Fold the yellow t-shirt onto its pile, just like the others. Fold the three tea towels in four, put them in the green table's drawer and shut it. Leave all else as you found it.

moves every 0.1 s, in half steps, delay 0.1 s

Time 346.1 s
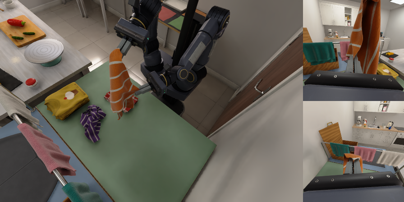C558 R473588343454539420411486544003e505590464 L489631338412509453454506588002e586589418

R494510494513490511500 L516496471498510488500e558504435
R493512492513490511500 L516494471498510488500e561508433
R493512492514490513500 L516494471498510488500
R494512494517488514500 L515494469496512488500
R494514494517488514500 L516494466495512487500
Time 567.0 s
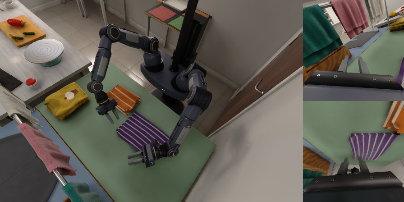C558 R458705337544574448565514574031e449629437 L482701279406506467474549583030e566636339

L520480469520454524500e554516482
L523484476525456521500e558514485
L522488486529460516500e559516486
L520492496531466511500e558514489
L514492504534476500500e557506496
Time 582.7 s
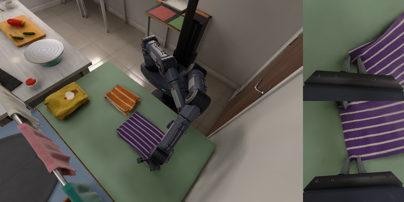C558 R544735321472593474431500572021e532648402 L514735283489599500493499600018e562639338

hold
R499504503499500498496 L501504502499502498497
hold
hold
L501504502498500501500
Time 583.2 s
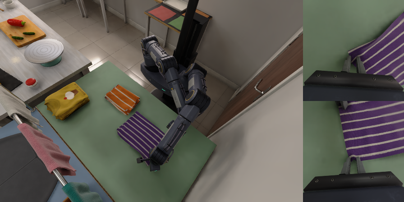C558 R544735321473593474431500572017e532648402 L514735283490599500494499600016e562639338

R500504504500500500494 L501504502498500501495
hold
R502504504 L501506502500500500497
hold
R502504504502500499497 L500506500500500500497
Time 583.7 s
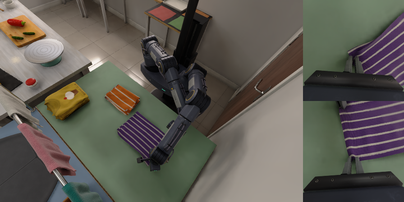C558 R544735321472592474431500572012e532648402 L514735283489599500493499600007e562639338

R502504504502500499504
L501504502497500499506
R499504503
R499504503500500500495 L499506503500500500495
hold
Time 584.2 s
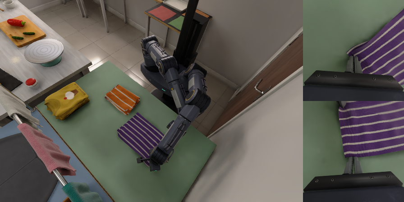C558 R544735321473593474431500572000e532648402 L514735283489599500493500600002e562639338

R497504504500500500500
hold
hold
hold
hold
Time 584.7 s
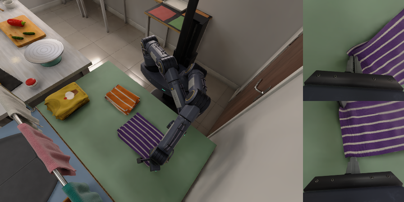C558 R544735321473593474431500572000e532648402 L514735283489599500493499600002e562639338

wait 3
R497502504 L501504502
R497500504 L501502502
R497494504 L499496503
R497484504 L500486504
R498472505 L498476505
R499470507 L498470505
R498476505 L497474504
R499488503 L499486503
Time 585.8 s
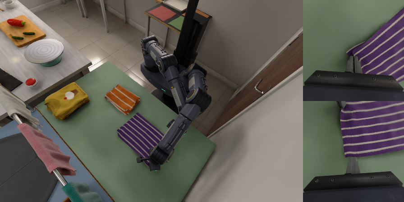C558 R544730321473593474431500572000e531644403 L514730284489599500493499600002e563636340

hold
hold
hold
hold
R499498498504488498510
R501498493507476496515
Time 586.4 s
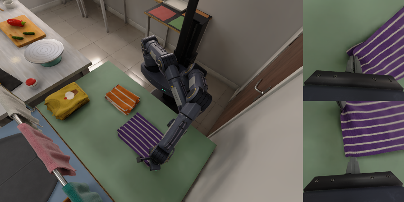C558 R544729321473593474430500572000e531644403 L513730284489599500493499600002e563636340

R499498489510472497500
R500500491512472496517
R500500491512472496500
R500498491509470495507
R501498490509470495500
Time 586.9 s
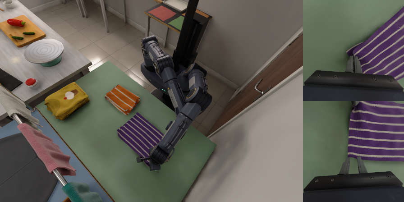C558 R544729318482596477415496552029e525648400 L513730284489599500493499600002e563636340

R500498491509472495508
R501498493512472496500
R501498493510472497500
R500512496505482497500
R499524498
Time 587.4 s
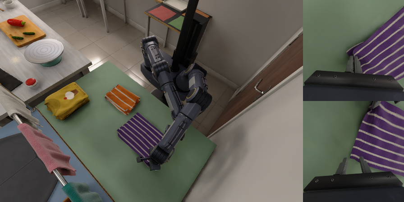C558 R544729315491598482404496528038e523655398 L513730283489599500493499600002e563636340

R498530501500500500500
R500528500
R498518501
R498504501500500500494
R497504504
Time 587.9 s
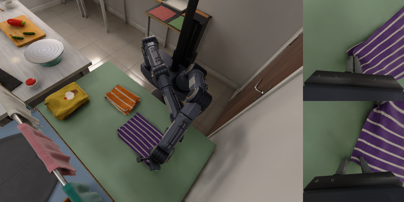C558 R544735314491598483404496528038e524659397 L513729284489599500493499600002e563636340

R496504505500500500487
R494504506
R496504505499500498494
R494506506
R495506507500500500494
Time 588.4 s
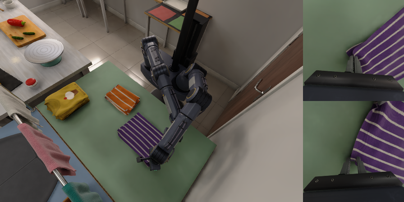C558 R543735314491598483404497528019e522658397 L513730284489599500493499600002e563636340

R494506506
R494506506500500500494
hold
R495506507500500500495
R493506508
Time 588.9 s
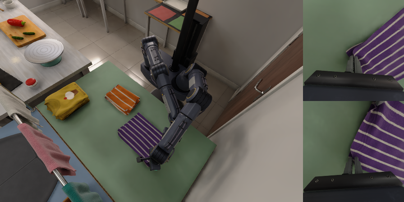C558 R541735315491598482404496528003e521657397 L513730284489599500493499600002e563636340

hold
R494506506
hold
hold
hold
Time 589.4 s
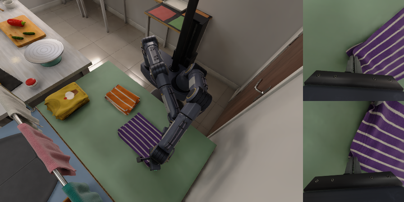C558 R541735315492598482404497528002e521656397 L514730284489599500493499600002e563636340

R498504505
R498500505
R499492507
R499484507
R501474506
R502474508
R503482505
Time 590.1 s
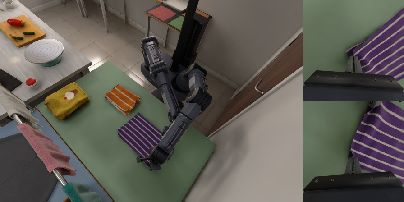C558 R541731316491598482404496528002e521653398 L513730284489599500493499600002e563636340

hold
hold
hold
hold
R491480512495500498500 L491478512494500497500
R483460518490500499500e465432519 L481460519489500492500
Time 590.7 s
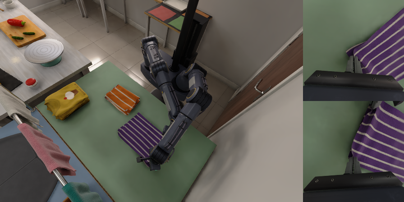C558 R541730316491598482404497528002e520650398 L513729284490599499493500600002e562635340

R475444525485502497500 L473444526488500491500
R478450526486502496500 L475448525490500490500
R477454524487500498500 L477452524490500490500
R476454527487500498500 L471456527490500490500
R472458531486502499500 L469460531488500491500
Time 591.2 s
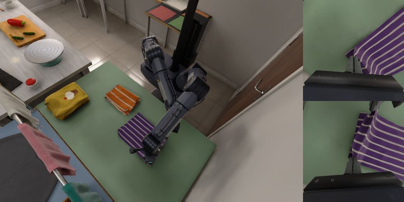C558 R535717322494595470404503528002e511630406 L506716290499599490494510599002e556626348

R468464533485502497500 L466464534487500489500
R468468533485502497500 L466468534487500489500
R464468535485502497500 L462470534487502489500
R464470535483502498500 L463472536487502489500
R465474537485502497500 L463472536487500489500
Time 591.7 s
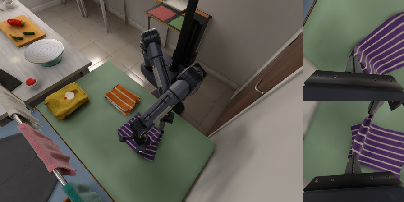C558 R526709330495590457405509529002e505615418 L497709298508597479496521598002e548621357

R465478537485502494500 L463478536487500489500
R464486538485502494500 L461488537487500489500
R462494539487500493500 L459498538487502489500
R464502538490500490500 L459502538487502489500
R462506539492500489500 L459506538485502490500
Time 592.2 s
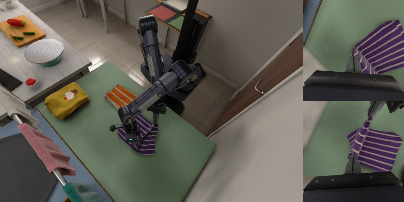C558 R517706339500584446406518528002e500606428 L487706307518593469500532595002e537621365

R462510539492500489500 L459508538485500490500
R464512538492500489500 L459512538487500489500
R465516537492500489500 L463516536487500489500
R467522536493500490500 L465524532488502491500
R471528534493500492500 L467528532489502492500
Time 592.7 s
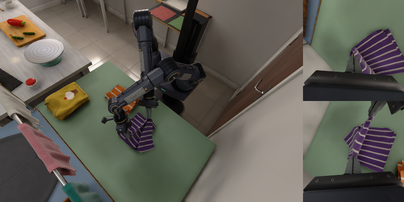C558 R507710348508580440408529527002e494604433 L477710316526587458504542591002e525627373

R472532531493500492500 L467534532491502491500
R472536531494500494500 L467536532491500491500
R471538530494500494500e507512480 L468538529492500493500
R472538529494500494500e505516475 L470538528490502494500
R477540529494500494500e495522473 L473540526493502495500
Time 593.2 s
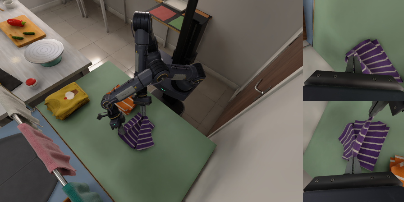C558 R499720355512576436410536525002e495606430 L469720324532581452508549587002e515637379

R478542526494500494500e488526470 L474544523494502497500
R479546525e486530466 L477548521495500496500
R483544523498500496500 L480546518495500496500
R490528515 L488530511
L497510504498502501500
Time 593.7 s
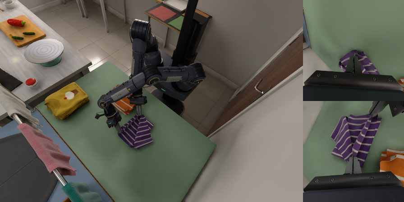C558 R493730360515573433411540524002e493612422 L463731329536578449510551585002e508650383

R504500503500498500500
hold
hold
hold
R502498504500500500510 L500496500498500501510
R500496504500500500511 L496494502498500501512
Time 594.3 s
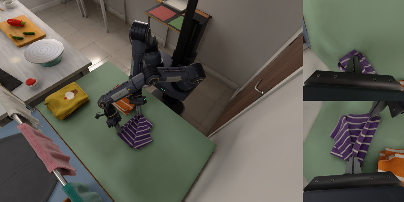C558 R493730360515573433411540524002e492612422 L463731329535578448510552585002e508649383

R499496507 L496494502
R499496507500498500518 L496494502500500500518
R498496505 L496494502
R497496504500500500500 L495494503501500502519
R491494509504500503500 L488494507505500504500
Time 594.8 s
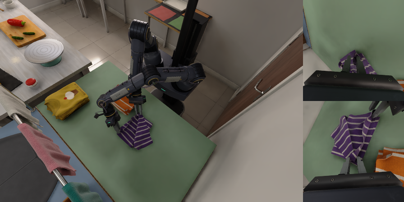C558 R492729362515573433411540523020e491612423 L461730329535578449510552585021e508650384

R486492517506500506500 L482492512507500510500
R482490521507500508500 L476492515508500511500
R484492520506500506503 L478490514508500511500
R489494513505500504500 L486494508
R496498505
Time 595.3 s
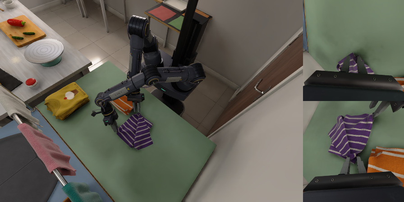C558 R488728366512577437410534525020e489609428 L456728332528584454506547588021e508650383

hold
L503498501
hold
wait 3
R504500500 L504500500
hold
